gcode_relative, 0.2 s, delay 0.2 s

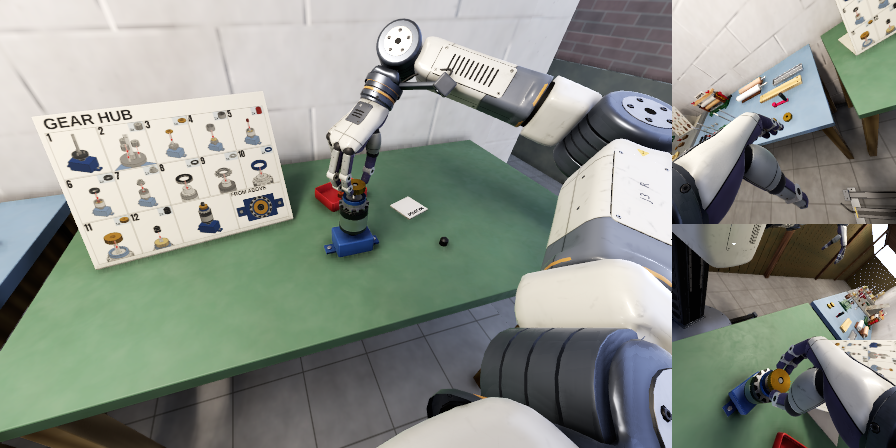R 454 -333 1017, 0 0 -100, -10 99 0, 32, tips 16 23 124, 24 69 126, 7 70 125, -10 43 56, -22 42 50. L 376 499 1089, 0 0 -100, -100 0 0, 96, tips 15 12 123, 21 -106 124, 4 -106 125, -13 -107 122, -28 -104 102. Base. Head -36 41. Camera 119 -49 1292, 62 -44 -65, -58 -81 0

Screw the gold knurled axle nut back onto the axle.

T1 G91 G1 X0.2 Y0.3 Z-1.0 A0.2 B0.0 C19.4 S16.7
